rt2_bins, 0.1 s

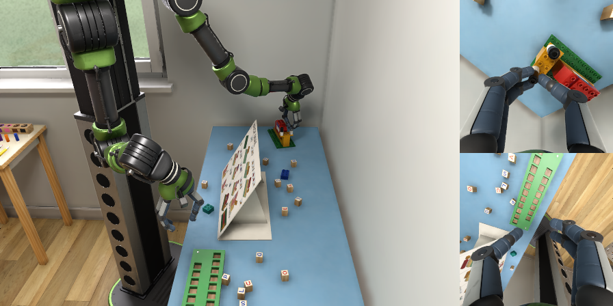R 355 -321 1038, 1 0 -100, -64 -77 -1, 43, tips 0 -31 145, 12 30 147, -12 30 147. L 376 631 852, 5 -3 -100, -89 45 -6, 4, tips 0 10 144, 12 -12 146, -12 -10 146. Base. Camera 796 -922 1693, -37 76 -53, 91 42 -3

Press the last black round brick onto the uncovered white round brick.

0 128 128 128 128 128 128 165 128 128 128 128 128 128 128 128 128 129 128 128 128 128 128 255 128 128 128 128 128 128 128 128 128 128 128 128
